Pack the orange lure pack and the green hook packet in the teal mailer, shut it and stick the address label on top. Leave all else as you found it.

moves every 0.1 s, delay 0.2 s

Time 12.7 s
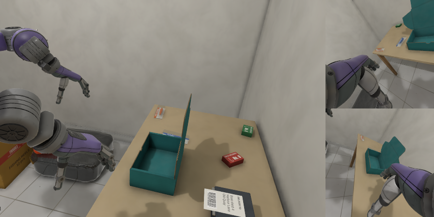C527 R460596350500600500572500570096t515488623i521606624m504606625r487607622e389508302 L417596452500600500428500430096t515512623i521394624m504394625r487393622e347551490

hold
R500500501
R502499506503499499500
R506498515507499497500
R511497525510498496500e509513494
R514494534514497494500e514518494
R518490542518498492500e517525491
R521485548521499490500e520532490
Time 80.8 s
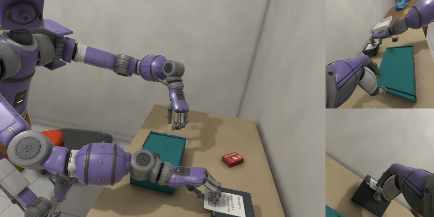C527 R544627367565575488574434486017t515530625i521561626m504564625r487562622e421596367 L518612442489599500456495590030t515476624i521431626m504430625r488430622e459576510

Rt500505500i500494500m500496501r500495500
Rt500506499i500499499m500496500r500495500
Rt500501500m500495500r500495500
Rm500494500
Rr500499500
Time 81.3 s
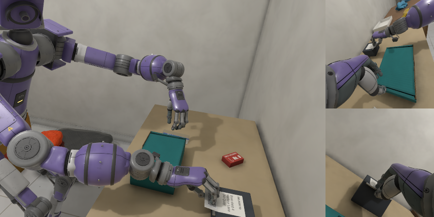C527 R544626367565575488574434486007t515535625i521556627m504558626r487555622e421597367 L518612442489599500456495590030t515476625i521431626m504431625r488430622e458576510

Rt500506498i500497499m500500499r501498499
Rt501511497i500495499m500499498r501498499
R501501500t501510497
R501494500500500498500t500507498m500498499
R501488500499500495500t500506498i500495498
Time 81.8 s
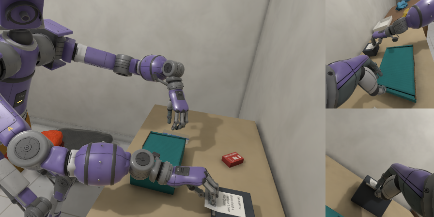C527 R544626367565575488574434486004t515537624i521555625m504556625r488553622e421597367 L518612442489599500456495590030t515476625i521431626m504431625r488430622e458576510

R502482500499500491500i499494498r500497498
R503477500499500489500t501506499i499494498m500499500
R504476500498500490500t501507497i499493497m500498499r500499500
R505473499498500491500r500501501
R504472499499500492500t501508497m500497499e502497500
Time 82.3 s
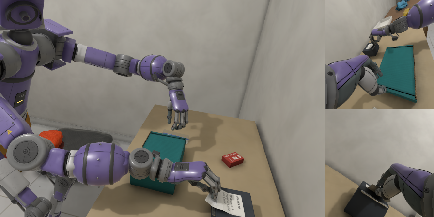C527 R545619367573568487566426488000t515541623i521552625m504554624r488550620e420599369 L518612442489599500456495590030t515476625i521431626m504431625r488430622e458576510

R502469501499500493500i500494498r500499500e501495495
R494469508r500499500
R484474520t501507498m500498499
R474485531500501499500
R468496540
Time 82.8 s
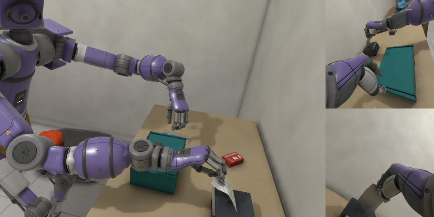C527 R546604368580558485557418490000t515541623i521552625m504554624r488550621e420599367 L518612442489599500456495590030t515476625i521431626m504431625r488430622e458576510

R465501544500501500500
R465500544e486518505
R466501544500502500500e488517508
R465500544
R465500545500502500500
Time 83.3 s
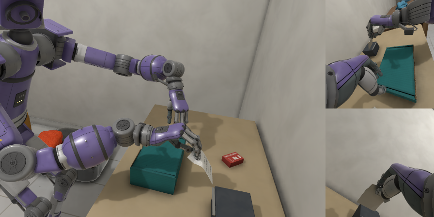C527 R530600387580557484556418489000t515541623i521552625m504554624r488550621e411607365 L518612442489599500456495590030t515476625i521431626m504431625r488430622e458576510

R466500544
R466501543500501500500e493515521
R468501540500501500500e493513520
R477507530e493511517
R488514517e493508511
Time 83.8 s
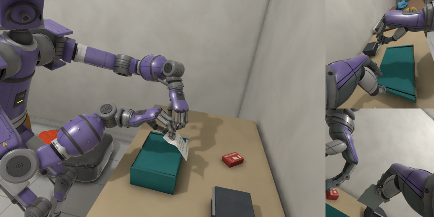C527 R513600410580557482556418487000t515541623i521552625m504554624r488550621e406616374 L518612442489599500456495590030t515476625i521431626m504431625r488430622e458576510

R496512506
hold
R500500500
hold
R500501500
